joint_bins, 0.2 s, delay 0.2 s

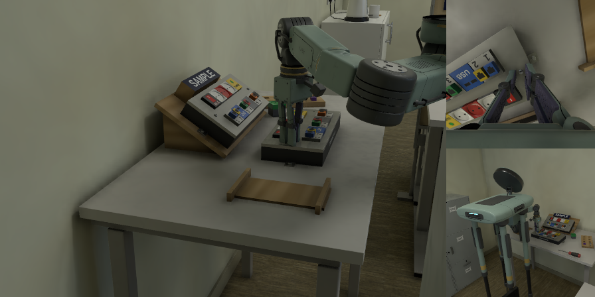R joints -67 92 78 135 80 98 147, 560 -2 62, 0 1 -100, 59 81 0, 17. Torso joints 618. Base. Camera 495 1167 464, 19 -92 -35, -98 -19 -1

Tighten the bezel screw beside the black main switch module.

125 136 131 128 125 121 40 36 128 128 128 128
